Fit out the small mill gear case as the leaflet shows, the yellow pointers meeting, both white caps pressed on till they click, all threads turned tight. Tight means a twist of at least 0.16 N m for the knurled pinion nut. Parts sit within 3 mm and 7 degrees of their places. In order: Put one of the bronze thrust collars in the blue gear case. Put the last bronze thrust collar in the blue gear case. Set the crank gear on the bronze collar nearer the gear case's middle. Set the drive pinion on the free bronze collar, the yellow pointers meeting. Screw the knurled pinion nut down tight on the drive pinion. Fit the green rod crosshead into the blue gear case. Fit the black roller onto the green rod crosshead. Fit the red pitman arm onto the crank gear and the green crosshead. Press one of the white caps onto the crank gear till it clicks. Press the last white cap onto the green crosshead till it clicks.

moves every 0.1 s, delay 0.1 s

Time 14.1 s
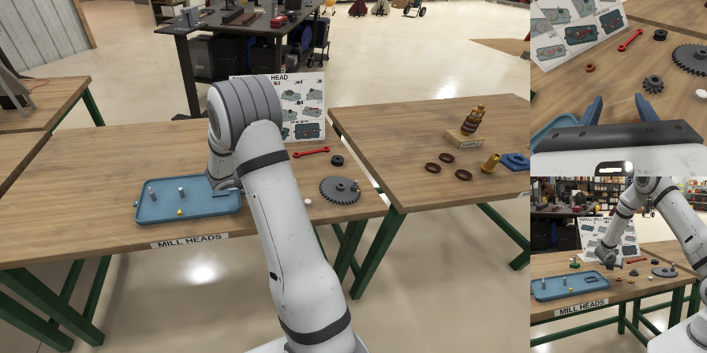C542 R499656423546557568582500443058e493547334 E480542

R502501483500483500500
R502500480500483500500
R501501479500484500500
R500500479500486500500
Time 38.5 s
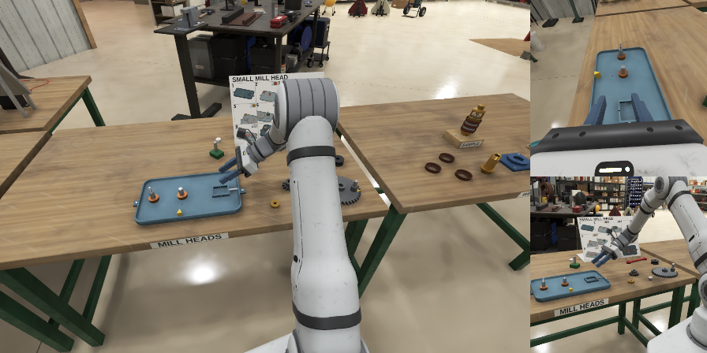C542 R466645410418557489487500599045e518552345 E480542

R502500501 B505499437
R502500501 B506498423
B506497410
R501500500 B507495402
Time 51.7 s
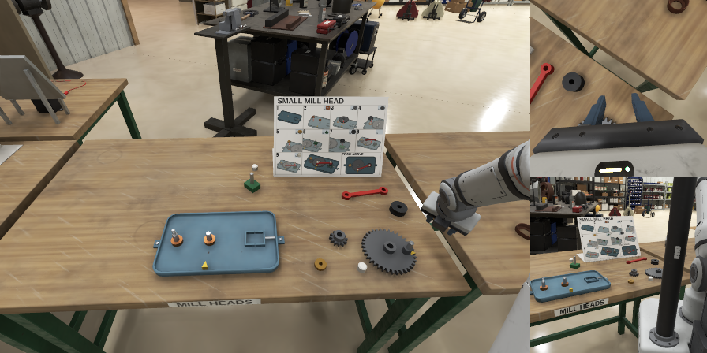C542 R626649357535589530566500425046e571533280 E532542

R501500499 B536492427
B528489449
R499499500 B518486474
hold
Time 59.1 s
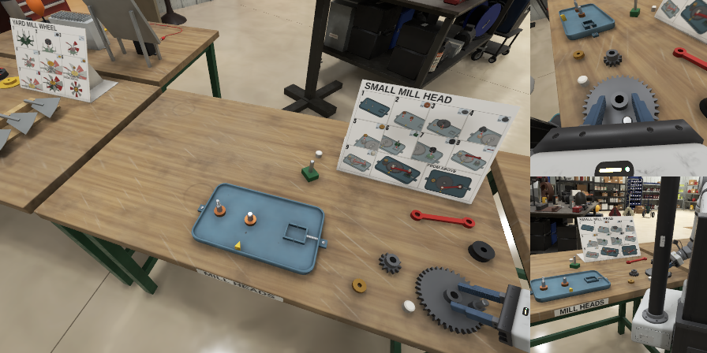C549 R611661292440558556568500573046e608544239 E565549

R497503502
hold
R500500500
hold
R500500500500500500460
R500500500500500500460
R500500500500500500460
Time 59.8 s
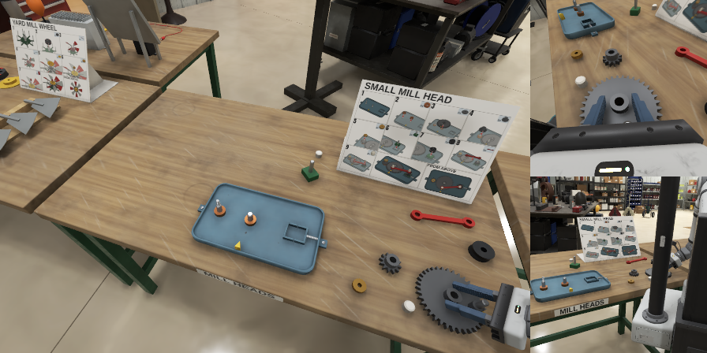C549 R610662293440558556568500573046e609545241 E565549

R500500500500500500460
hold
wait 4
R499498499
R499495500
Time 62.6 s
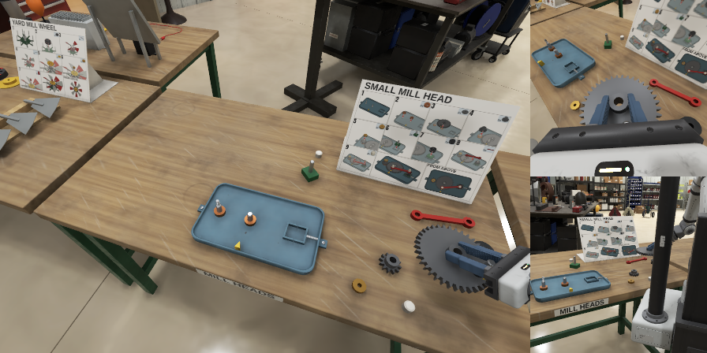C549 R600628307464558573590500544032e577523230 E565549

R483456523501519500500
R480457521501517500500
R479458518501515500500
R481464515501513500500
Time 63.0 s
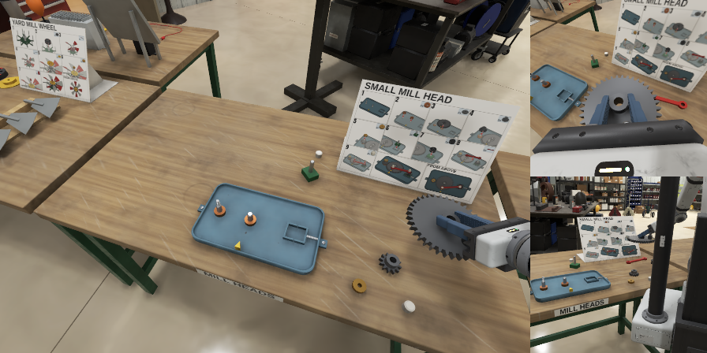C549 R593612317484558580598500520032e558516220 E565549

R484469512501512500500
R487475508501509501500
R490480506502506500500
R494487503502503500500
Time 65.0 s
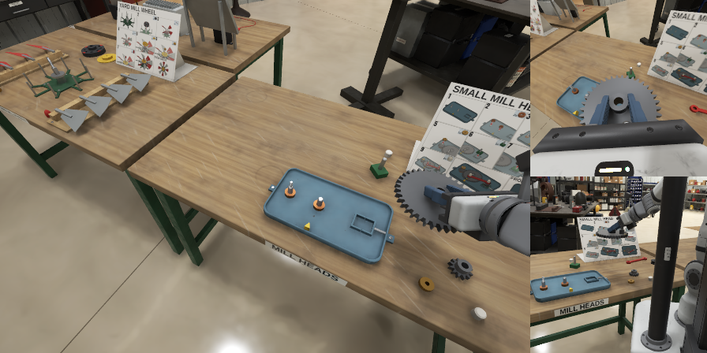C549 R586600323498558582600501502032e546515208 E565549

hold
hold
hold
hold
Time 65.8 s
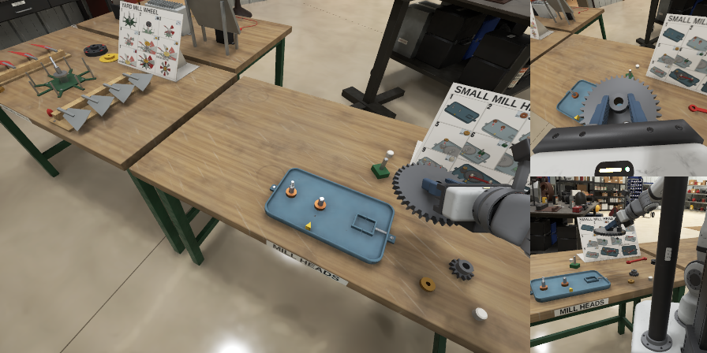C549 R584597326504557582600500495032e546515207 E565549

R476493519500510502500
R475500520499510502500
R474510519498512502500
R474516519498513502500
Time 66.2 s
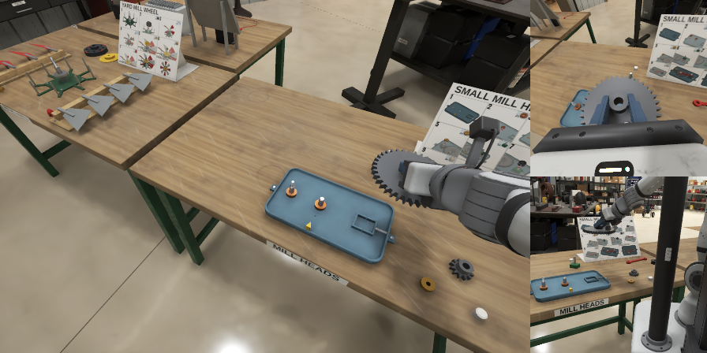C549 R575596335515559580598502480032e546515209 E565549

R470523519499513501500
R467527520500513501500
R464532520499512500500
R464535518499510500500
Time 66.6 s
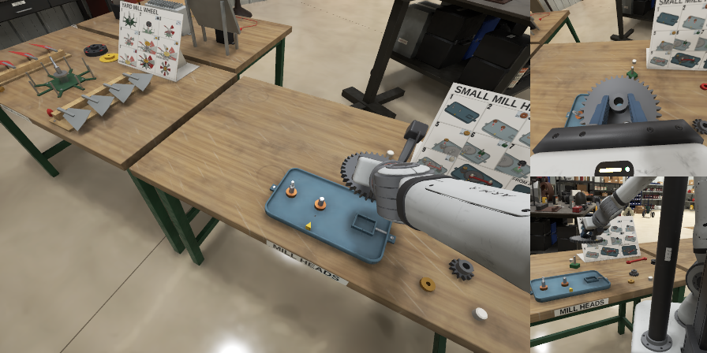C549 R563607344530561574592503461032e546516223 E565549

R466539515499509499500
R469540514500510499500
R473541512501510498500
R477540511502510498500
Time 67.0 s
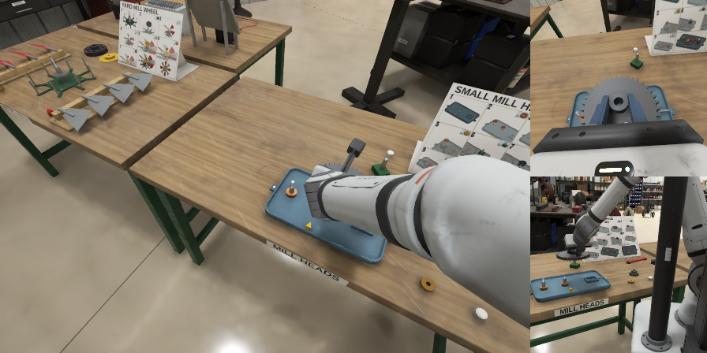C549 R549624351541561568585501447032e539522243 E565549

R484535509502509498500
R489530508502508498500
R494523506502507498500
R497517504502506499500
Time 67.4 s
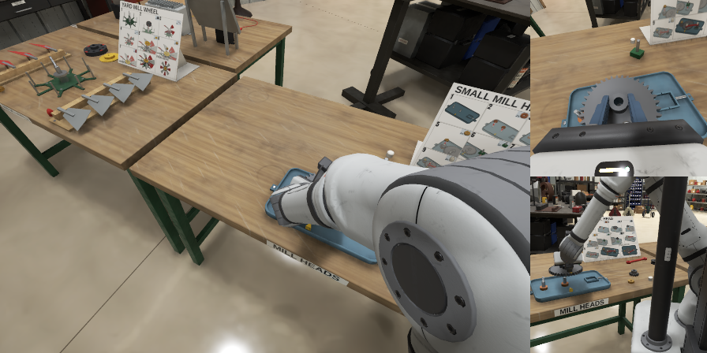C549 R543640356551558563578500437032e530532261 E565549

R498507502
hold
hold
hold
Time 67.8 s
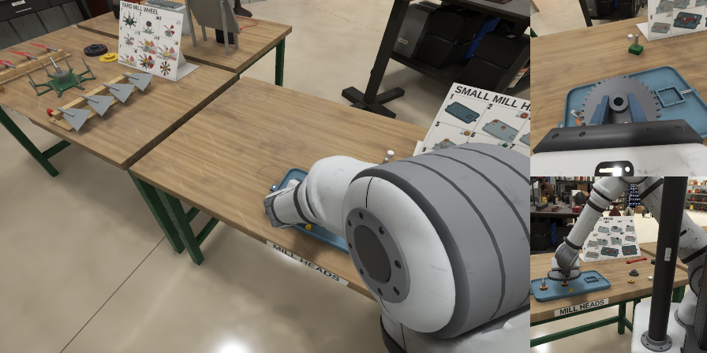C549 R543644357554558562575501434032e527537266 E565549

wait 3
R500495498
hold
hold
R499496499500500499500
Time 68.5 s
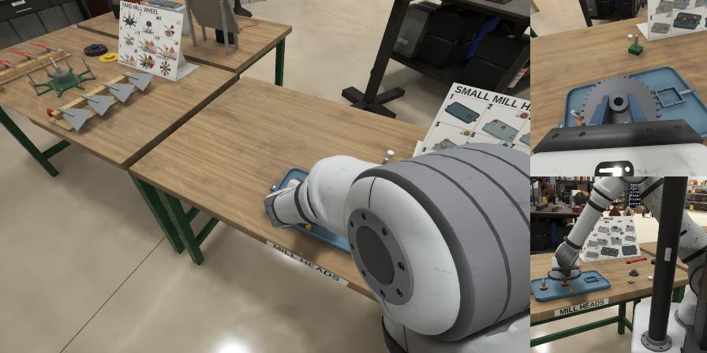C549 R543644357554558562575501434032e527536266 E565549

hold
R501498501
R505500505501501499500
R507503508
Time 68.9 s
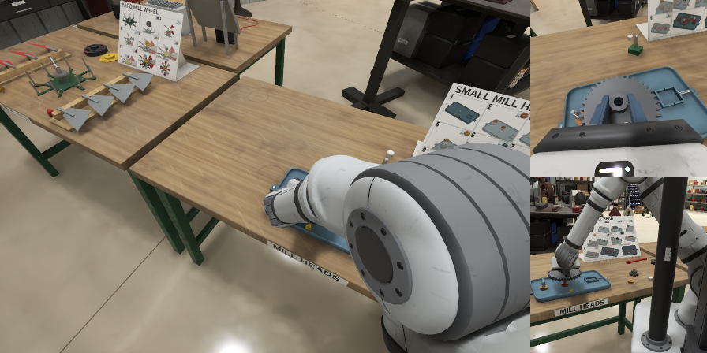C549 R543644358554558561575500434032e527537266 E565549

R506503507
R503503503
R501502500
R499503498
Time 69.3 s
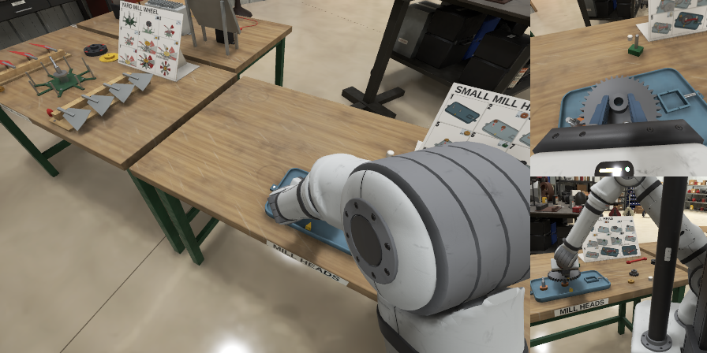C549 R546646361555557561574500433032e528539269 E565549

R499502498
R499502498
R500502499
R500505499
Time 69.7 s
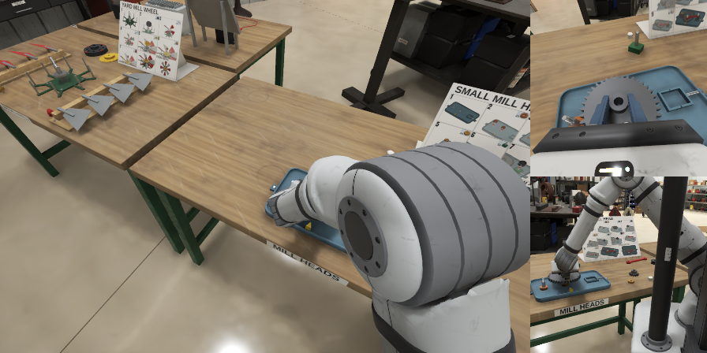C549 R546649360555557561574500433032e527541271 E565549

R499509498
R499510498
R499509498
R500504499
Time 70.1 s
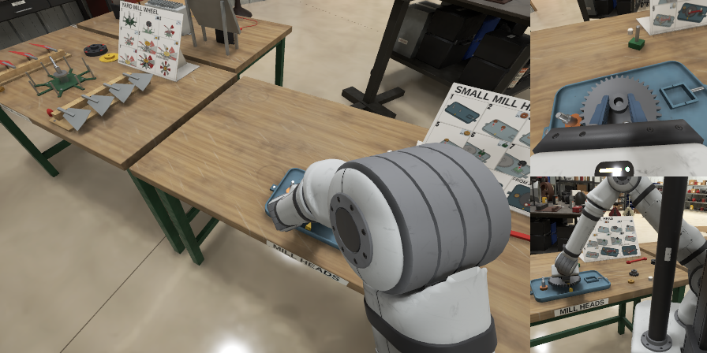C549 R546654360555557561574500433032e527543273 E565549

R500500499
hold
hold
R500499499500500500510
hold
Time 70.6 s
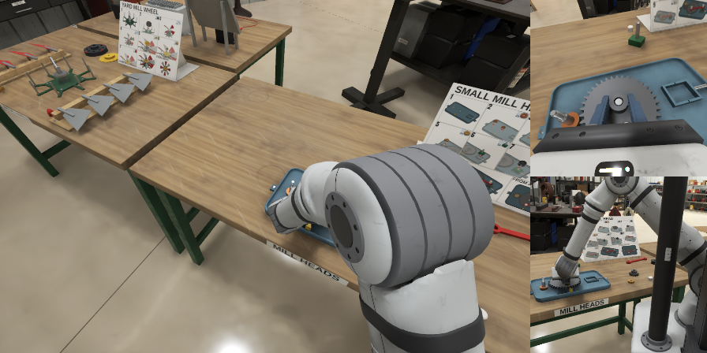C549 R546656361555557561574500433032e526545275 E565549

hold
hold
hold
hold
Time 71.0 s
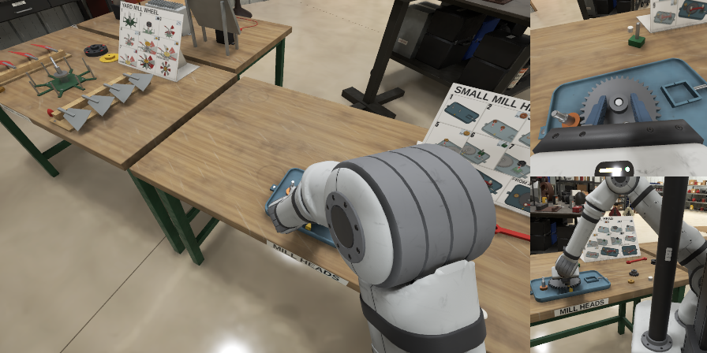C549 R546655361555557561574500433042e527545275 E565549

R500495500
R500485500
R502476499
R504472498499501500500
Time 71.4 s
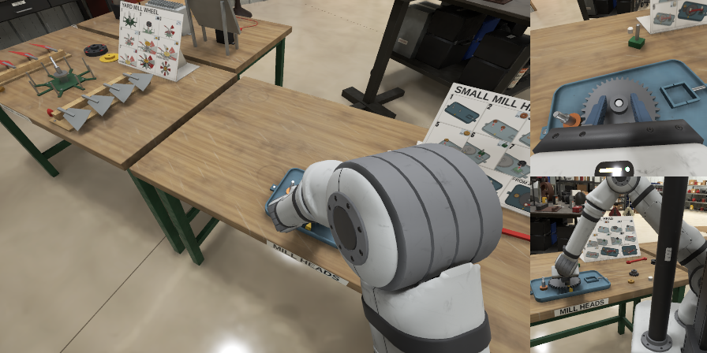C549 R546653361555557561574500433042e527543274 E565549

R509476496499502500500
R515484493499503500500
R524494487500505500500
R531500483500507500500
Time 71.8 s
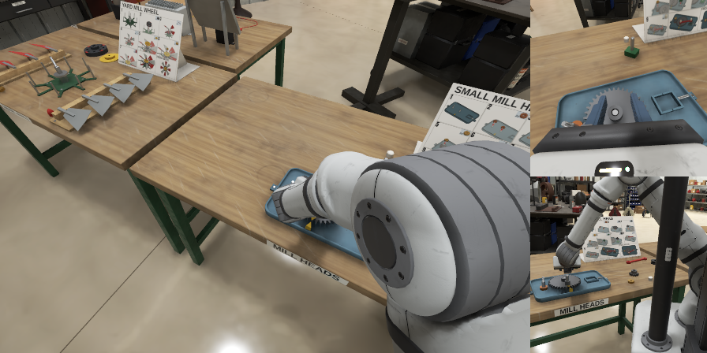C549 R549644359556558559573499431042e530537268 E565549

R538504478500509500515
R544504474500510500500
R548503472501511500500
R549502472501512499500
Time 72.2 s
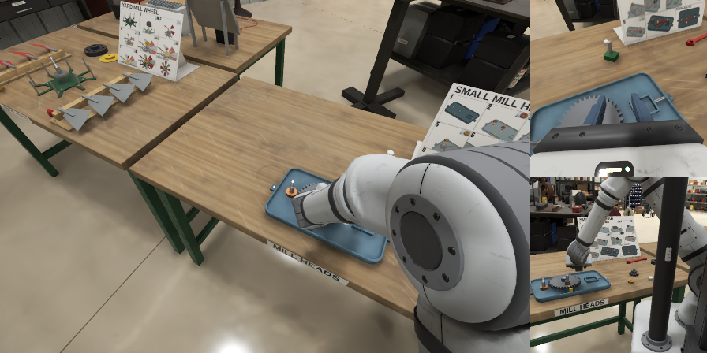C549 R564645350563558552564499424050e536535266 E565549

R549502473501512499500
R549502474501512500500
R550502473501512500500
R549503472500512500500
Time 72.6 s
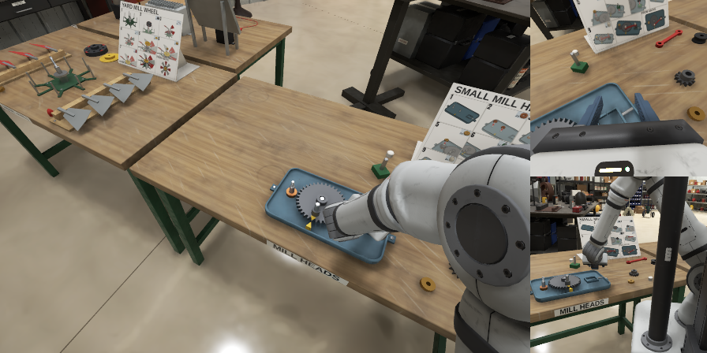C549 R584646338571557542551501414057e544533265 E565549

R547504470500512500500
R546505469500512500500
R544505468499512499500
R540505469499511499500
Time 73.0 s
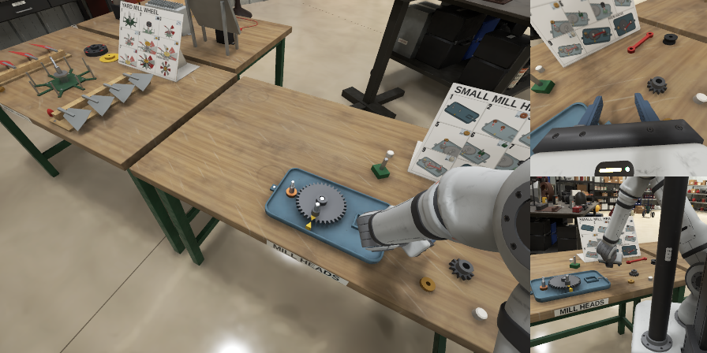C549 R604647326576557530536501407057e552533263 E565549

R534505471499510500500
R529504474499509500500
R523503478500507500500
R517502483500506500500
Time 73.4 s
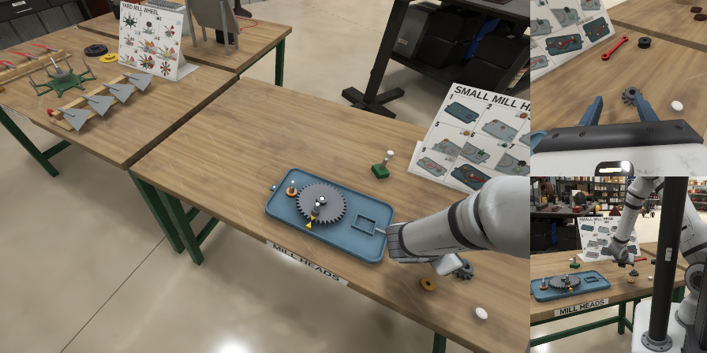C549 R618649314580557518522500402057e560533262 E565549

R511501488
hold
hold
R500500500
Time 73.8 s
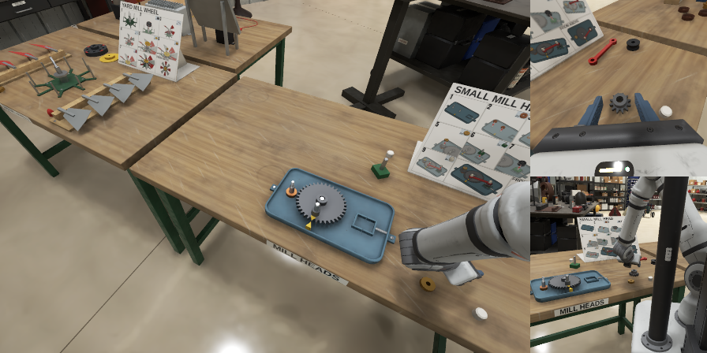C549 R623650308581557514517500401057e563533262 E565549

hold
R502503500
R505509501500501500500
R508515501
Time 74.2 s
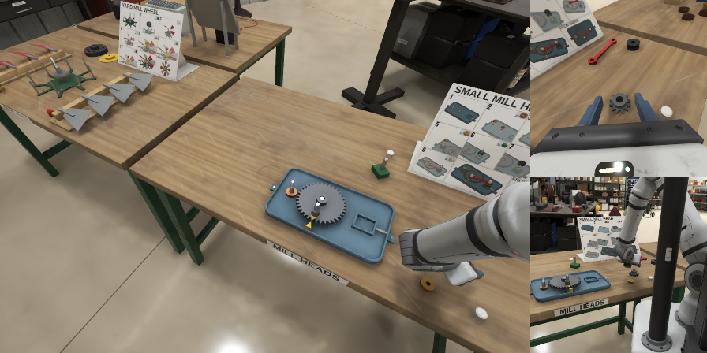C549 R624651308581557514517500401057e563533262 E565549

R510518502
R511517502
R510515502
R508512501
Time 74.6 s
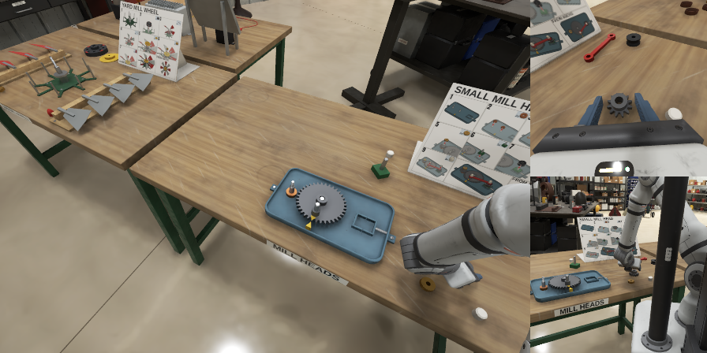C549 R628658309581557513516500401057e567538267 E565549

R505509501
R504505501
hold
hold
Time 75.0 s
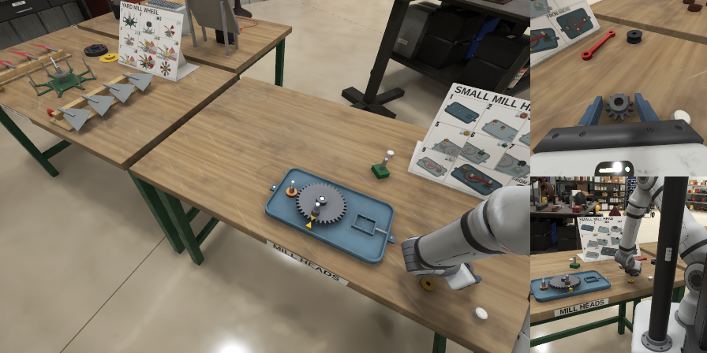C549 R630662309581557513516500401057e570541270 E565549

hold
R499500500500500500464
hold
hold
hold
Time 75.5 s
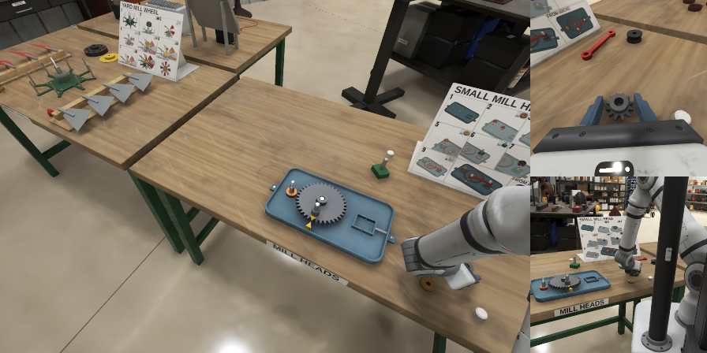C549 R630662310581557513516500401049e570542270 E565549

hold
hold
hold
hold
R499494500500499500500
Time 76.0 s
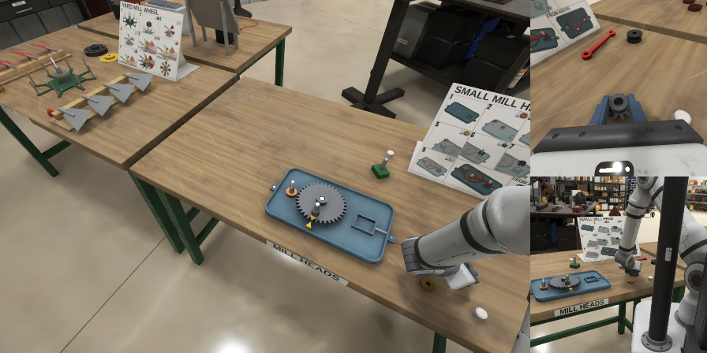C549 R630662310581557513516500401032e570542270 E565549

R496485502
R489479506500497500500
R479479510500495500500
R468483515500492500500
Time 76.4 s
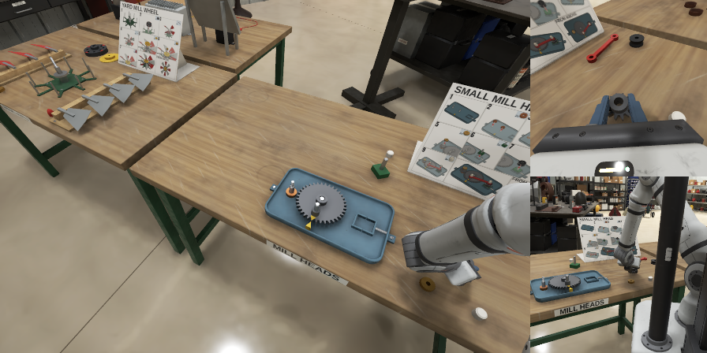C549 R627656311580557515519500402032e567538267 E565549

R459487518500490500500
R452489520499488500500
R449489520499487500500
R447488518500486500500
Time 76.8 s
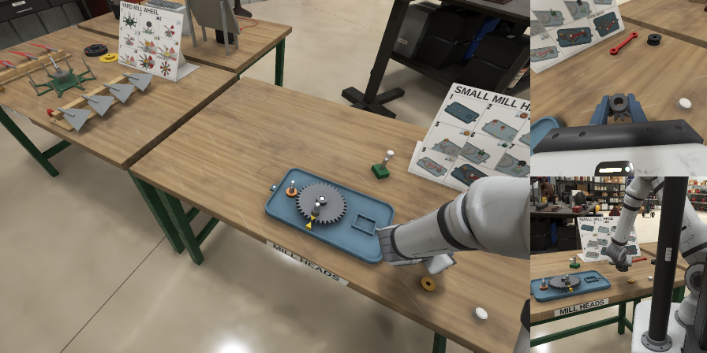C549 R610651319577558527533499406032e558534264 E565549

R446487516500486500500
R446485516500486500500
R447484516500485500500
R447483517501485500500
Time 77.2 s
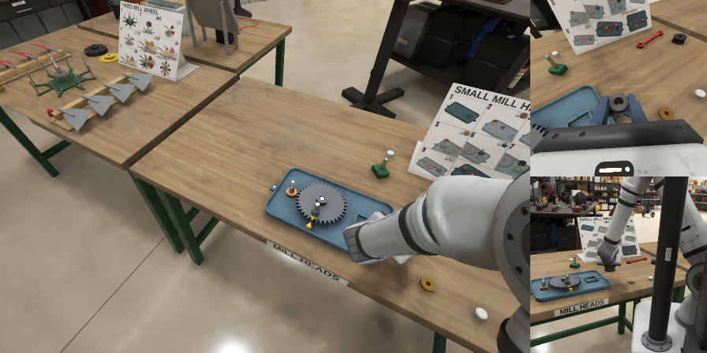C549 R588645326571558541551499414032e547530259 E565549

R448482519501485500500
R448482522500485500500
R449483524500485500500
R450486526501486501500
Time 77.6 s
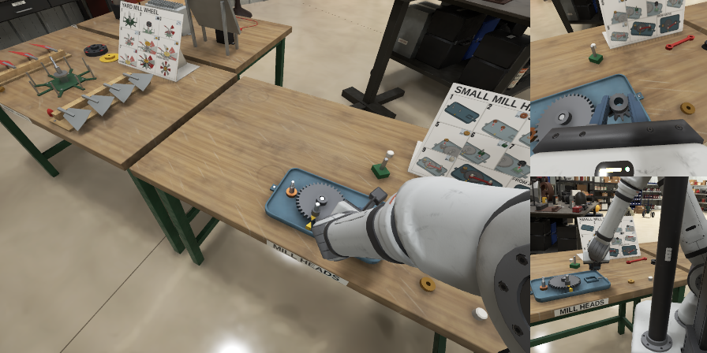C549 R566638335560557555568499427032e539527253 E565549

R450490529501487501500
R450493530500488500500
R449497529500488500500
R450500526501489500500
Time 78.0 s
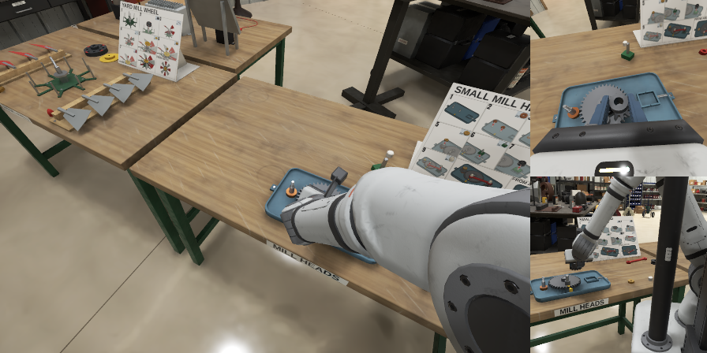C549 R546634347549557565580499440032e533527253 E565549

R452503523501490500500
R456505519500491500500
R462506515500493500500
R470505511500494500500
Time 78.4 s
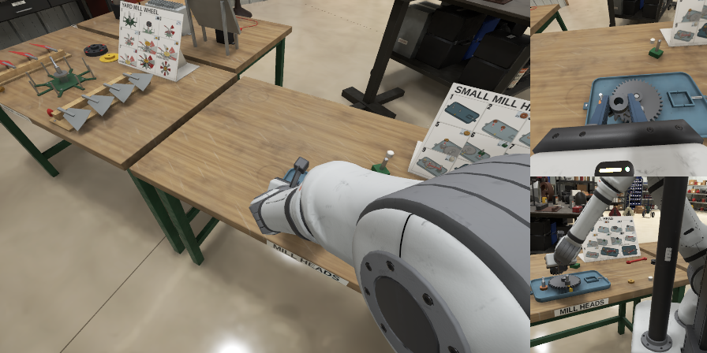C549 R527636356540557572588499452032e526531257 E565549

R476504508500495500500
R484503505
hold
hold
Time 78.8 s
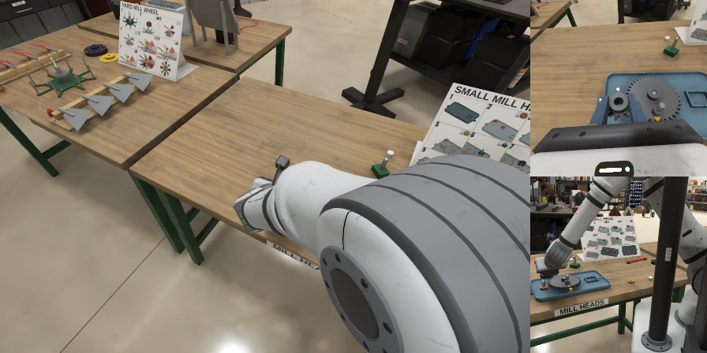C549 R518638360536557574590499457032e521534260 E565549

R501499499
hold
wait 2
R501500500
hold
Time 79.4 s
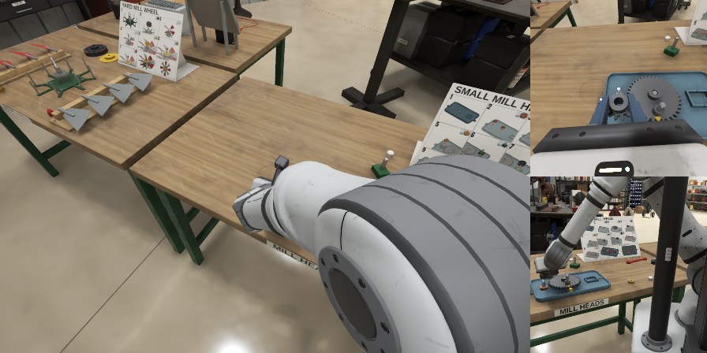C549 R518638360536557574590499456032e521534260 E565549

hold
hold
R503501508
R507502516
R511503524500499500500
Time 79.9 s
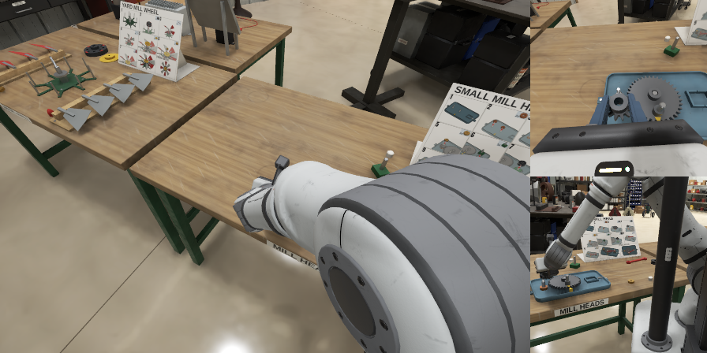C549 R519638361536557574590499456032e521535261 E565549

R512502526
R511503524
R508506518
R504507510
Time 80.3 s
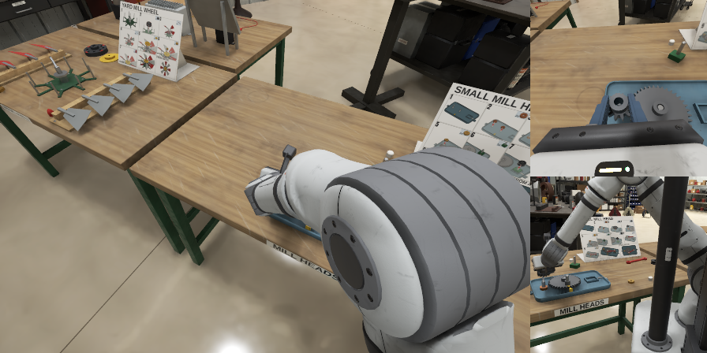C549 R523640371535557574590499457032e523538267 E565549

R501507503
R500506500
R500506499
R500506499
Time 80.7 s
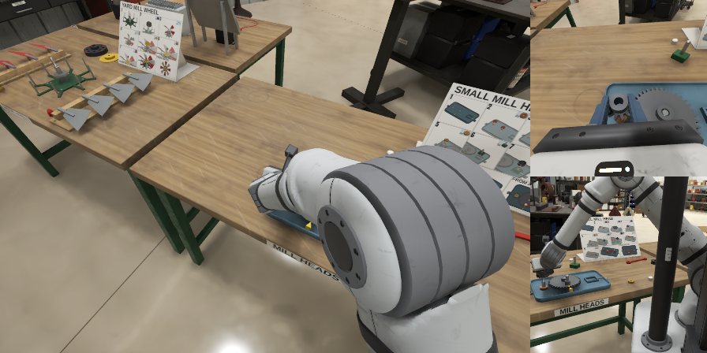C549 R524643373535557574590499457032e523541270 E565549

R500506499
R500509500
R500513500
R500515500
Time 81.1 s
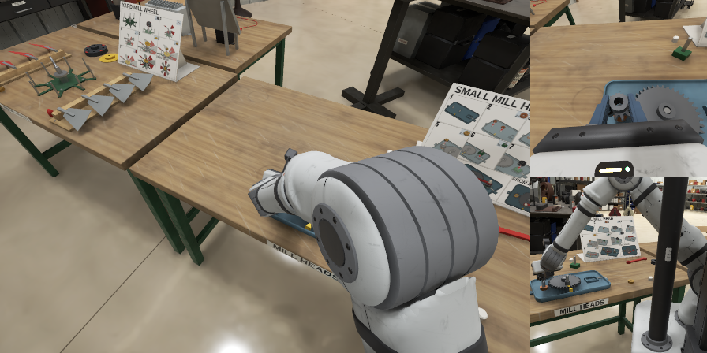C549 R524646373535557574590499457032e523542272 E565549

R500515499
R500513499
R500512500
R500510500
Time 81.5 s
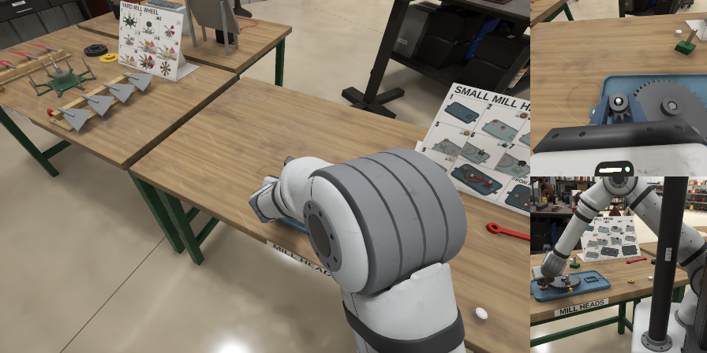C549 R524652373535557574590499457032e522546275 E565549

R500507500
hold
R500501500
hold
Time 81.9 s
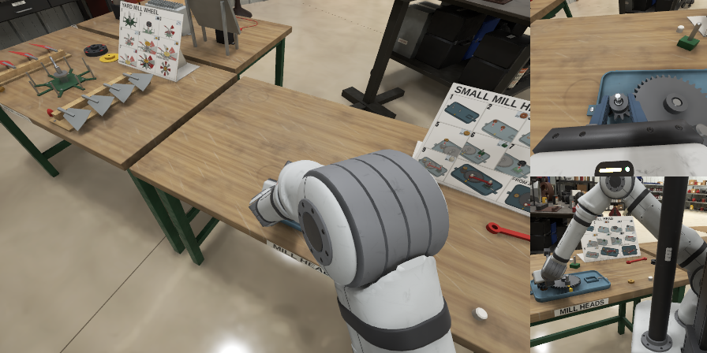C549 R524656373535557574590499457032e521548277 E565549

hold
R500500499500500500512
hold
hold
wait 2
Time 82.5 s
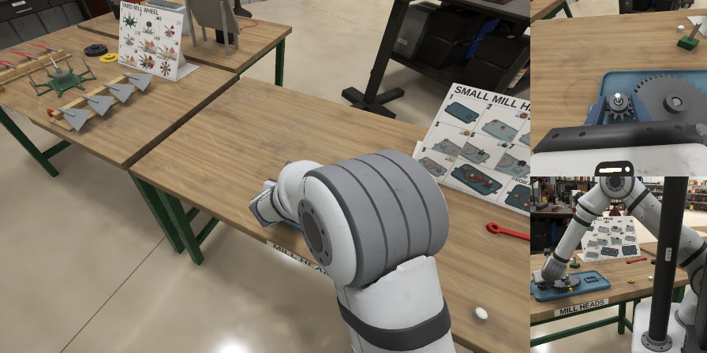C549 R524656373535557574590499457044e521548277 E565549

hold
R501494500
R501484500
R504474497499501501500
R509469493498503501500
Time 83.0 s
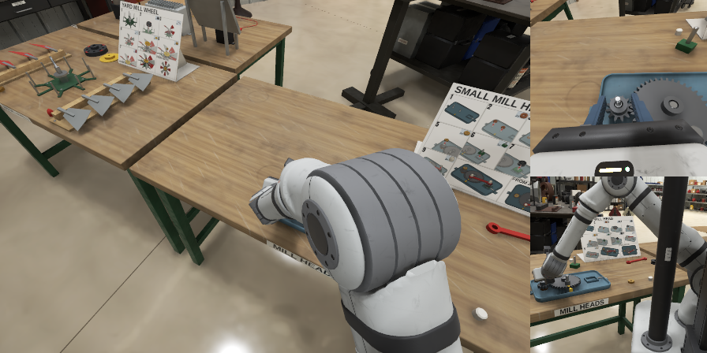C549 R525652373535557574590499457044e522546275 E565549

R518470486497505501500
R528475477495507502500
R537482469493509503514
R542487464491510504500
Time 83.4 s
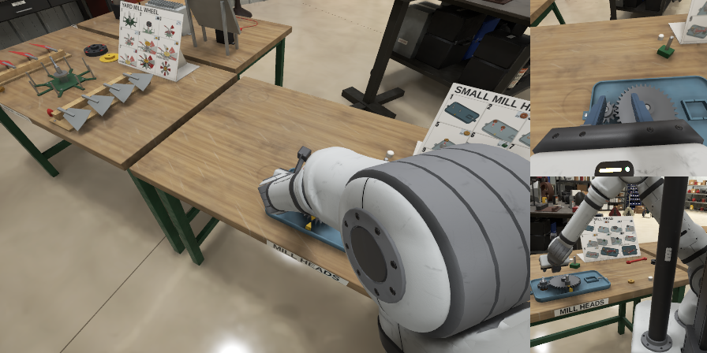C549 R533640366539562568587499450044e527537266 E565549

R544492462490510504500
R545495461489510505500
R545500460488509507500
R544504460487509508500
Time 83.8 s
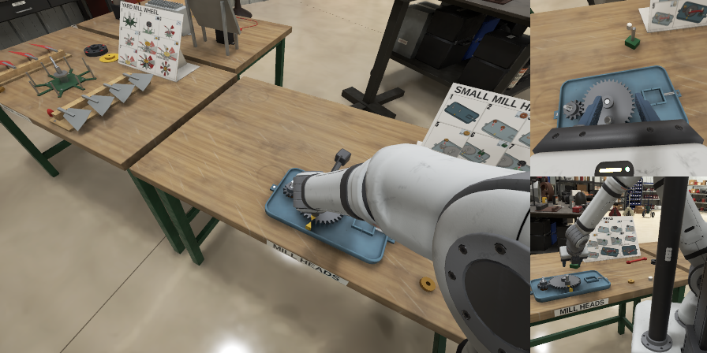C549 R551637350543574552579497439058e536529256 E565549

R544508460487509509500
R544511461487509509500
R544513462487509510500
R543515462487510512500
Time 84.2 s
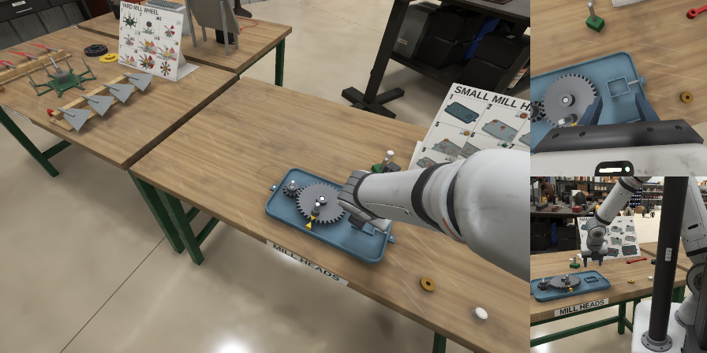C549 R569641333537587533572496430058e545524249 E565549

R542517462488510513500
R541518462488510513500
R539517463489508513500
R537516466490506514500
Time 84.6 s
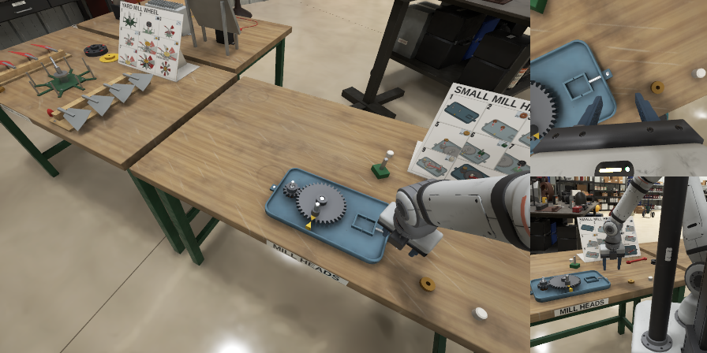C549 R586648317523596514562496422058e554524247 E565549

R533515469491503513500
R529513473493501511500
R522510478495499509500
R517506483497498507500
